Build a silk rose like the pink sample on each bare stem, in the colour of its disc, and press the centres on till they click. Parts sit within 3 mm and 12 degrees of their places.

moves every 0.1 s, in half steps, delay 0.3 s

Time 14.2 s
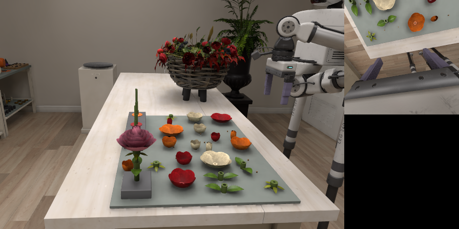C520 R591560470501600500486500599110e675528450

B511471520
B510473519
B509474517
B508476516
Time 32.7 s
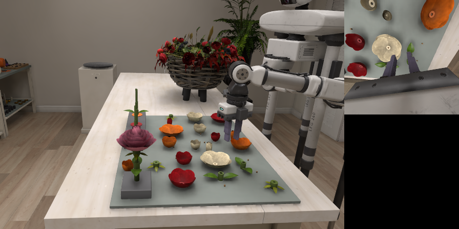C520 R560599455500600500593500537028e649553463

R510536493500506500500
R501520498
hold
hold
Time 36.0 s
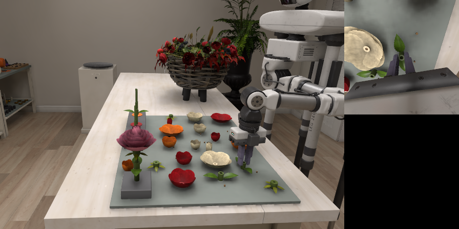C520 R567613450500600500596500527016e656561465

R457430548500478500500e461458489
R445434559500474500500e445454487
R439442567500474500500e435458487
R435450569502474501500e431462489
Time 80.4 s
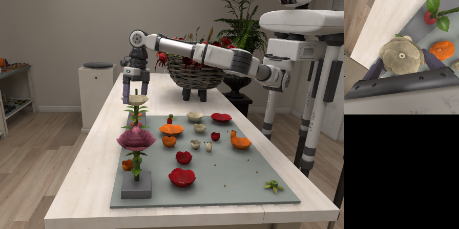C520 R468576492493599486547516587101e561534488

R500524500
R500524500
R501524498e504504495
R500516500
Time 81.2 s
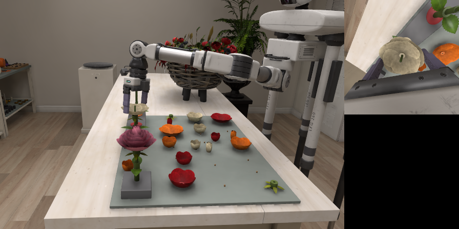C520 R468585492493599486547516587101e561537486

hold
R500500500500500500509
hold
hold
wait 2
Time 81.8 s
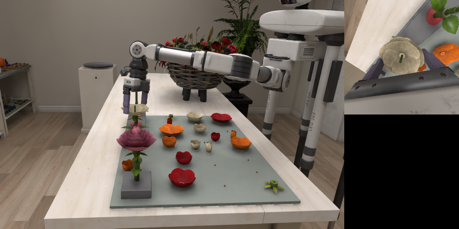C520 R468585492493599486547516587101e561537486

hold
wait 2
R500482503
R504462505
R509446511
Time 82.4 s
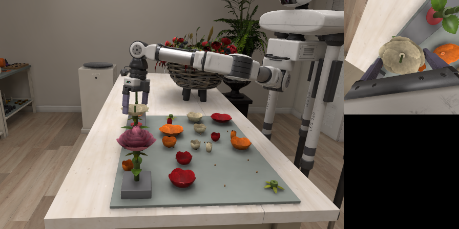C520 R468585492493599486547516587110e561537486

R516442519503500500481
R532452538e519470494
R552470558504500498500e532472484
R567490571504502498500e536482474
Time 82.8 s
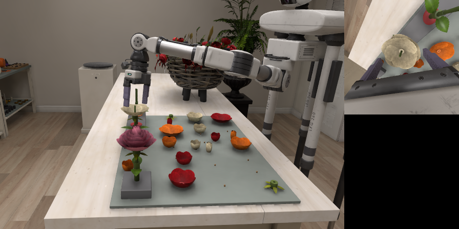C520 R471573496493599487547515587110e562533487

R573504576505502496500e534492473
R575516577505502496500e530498475
R574522579505500496500e528502478
R572528577505500496500e523504482
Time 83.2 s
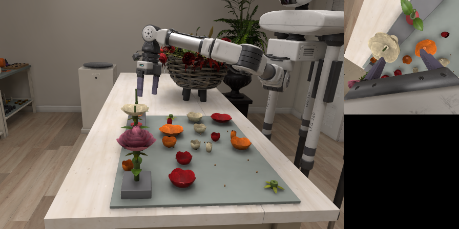C520 R483571509494599489548513587091e570529482

R573530576505502496500e519506484
R573534576505502496500e515508486
R572538575505500496500e511508488
R572540575506500495500e503512492
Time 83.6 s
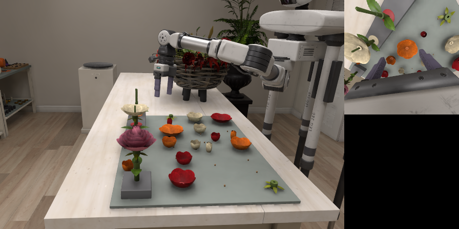C520 R499577525495600491549510587091e575529478

R570540573508502496500e501510496
R569544572
R570546571505502496500
R568550569505502496500
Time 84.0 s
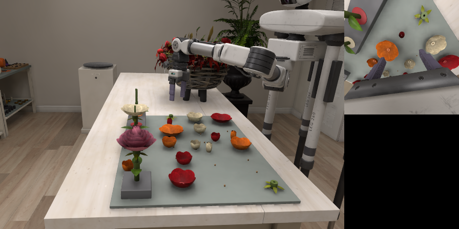C520 R514585541497600495550505587091e576531476

R563554566505502496500e480516507
R554554554
R543550543504500498500
R524544525
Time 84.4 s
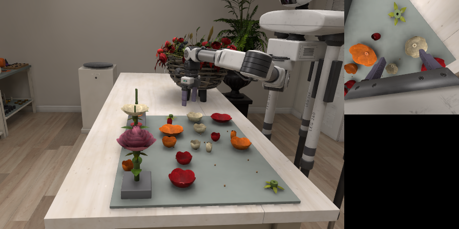C520 R528596556499600498551502586091e573534478

R509536509
R502520501
hold
hold
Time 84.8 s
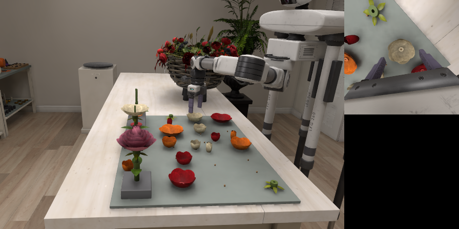C520 R534606561500600500551500586091e569538479

hold
R497508498
R495516496
R498524496
R500528497e497508500
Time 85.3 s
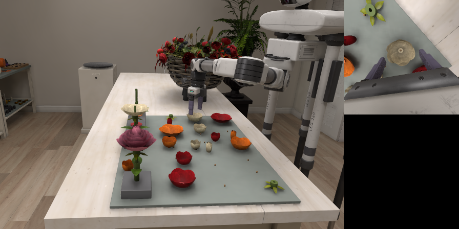C520 R534607561500600500551500586091e569539478

R500520500
R500508500
R500502500
R500500500500500500490
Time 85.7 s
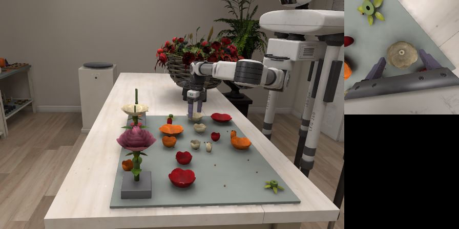C520 R534612561500600500551500586091e569541478

R500500500
hold
hold
hold
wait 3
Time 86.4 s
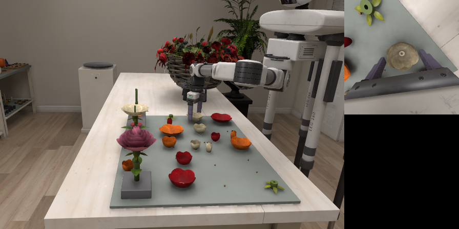C520 R534612561500600500551500586091e569541478

hold
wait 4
R498482499
R495462496
R485444484500496500500
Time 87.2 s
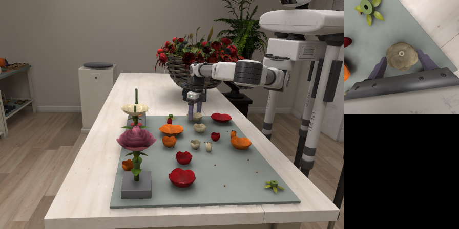C520 R534612561500600500551500586081e569541478

R471434469501492498500e523472492
R456430455501492498500e527472490
R445434443500492500500e527476490
R440440436500490500500
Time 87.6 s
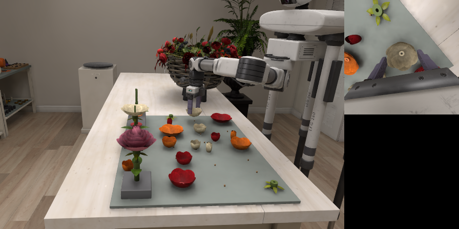C520 R531601558500600500548500588081e572537477

R437446434500490500500
R435450433499490502500
R433452432499490502500e502486504
R432456431497490500500e497484508
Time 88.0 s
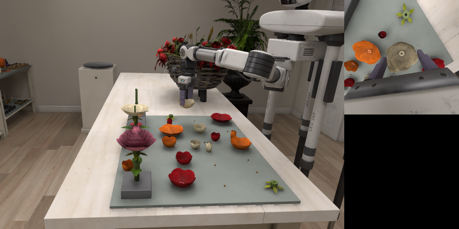C520 R518588544501600501542499591081e577533475

R433458429498490499500e492486511
R431460428500492500500e485490514
R431462428499492502500e482492514
R430466429499490502500e476492520
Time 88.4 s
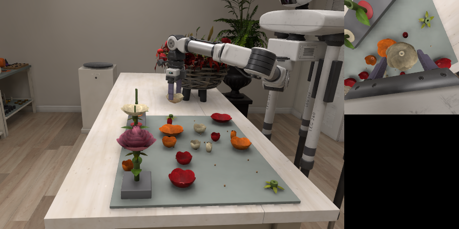C520 R504578529501600500535499594081e576531477

R429468428499490502500e470494525
R428470425499490502500e463496530
R428474425499490502500e460498535
R430478427497490500500e454500543
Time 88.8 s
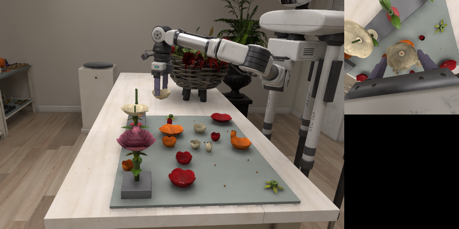C520 R489570514501600501529499596081e571529481

R433486432497492500500e449502550
R444498444497494500500
R458510459499494502500
R476522478
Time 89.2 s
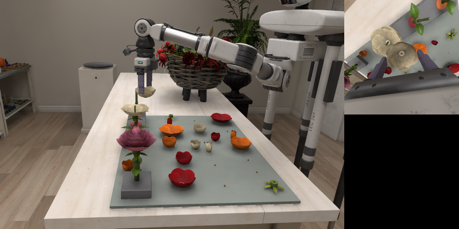C520 R473565497501600501522499598081e561529490

R490526493
R497518498
hold
hold
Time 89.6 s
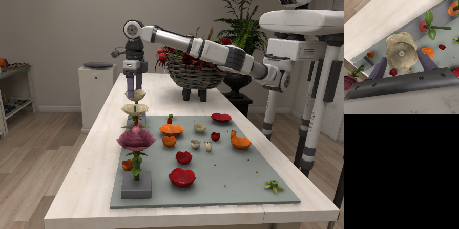C520 R469569493501600501520499598081e556532494

hold
R500504500
R500510500
R499512502
R499510502
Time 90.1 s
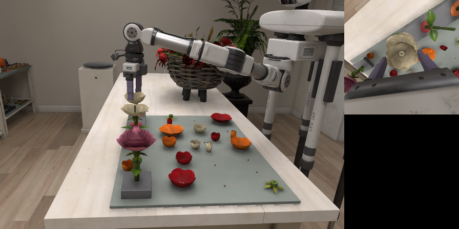C520 R468570492500600500520500598081e556533493

R500510500
R500510500
R500516500
R502524501
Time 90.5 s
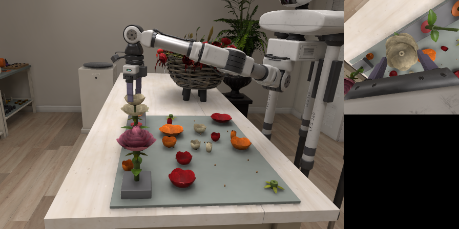C520 R468572493500600500520500598081e556534493

R500528500
R500526500
R500518500
R500510500
